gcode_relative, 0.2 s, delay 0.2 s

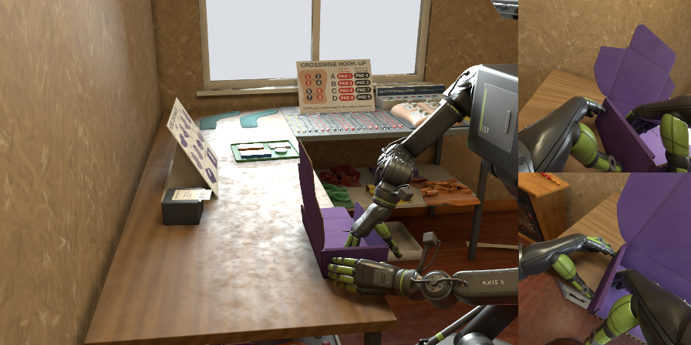R 427 109 794, -23 19 -95, 97 0 -23, 96, tips 15 -12 123, 21 106 124, 4 106 125, -13 107 122, -28 104 102. L 485 142 802, 14 -90 -41, -97 -4 -25, 95, tips 13 7 123, 21 -99 126, 4 -106 125, -13 -107 122, -28 -104 102. Base. Camera 802 1171 1447, -8 -93 -36, -100 9 -2

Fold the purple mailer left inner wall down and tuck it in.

T1 G91 G1 X-2.4 Y-5.4 Z2.1
T1 M100 (index) 0.0 -2.8 1.5
T2 G91 G1 X0.0 Y0.0 Z0.0 A0.0 B0.0 C0.0 S92.5
